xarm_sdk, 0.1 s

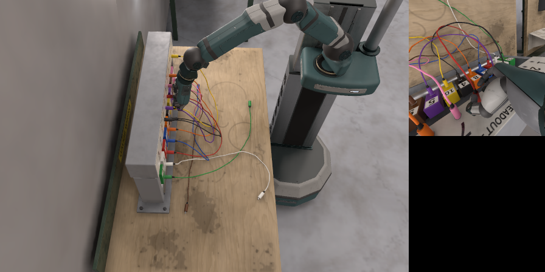R 300 -619 263, -39 -58 -71, 79 19 -59, 14, tips 17 27 106, 17 69 107, 6 44 74. Base. Camera 1154 -381 1340, -54 -7 -84, -13 99 0
arm.set_servo_cartesian([300.1, -618.5, 262.6, -140.4, 22.4, 121.0])
arm.set_gripper_position(128)
arm.move_thumb(17.4, 26.9, 106.5)
arm.move_index(17.0, 69.2, 107.1)
arm.move_middle(6.2, 43.6, 74.2)
base.move(0.0, 0.0, 0.0)

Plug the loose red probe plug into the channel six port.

arm.set_servo_cartesian([300.2, -597.4, 274.5, -141.3, 24.4, 118.2])
arm.set_gripper_position(133)
arm.move_thumb(17.0, 26.8, 106.0)
arm.move_index(17.1, 69.8, 108.1)
arm.move_middle(6.2, 43.6, 74.7)
base.move(0.1, 0.0, 0.0)
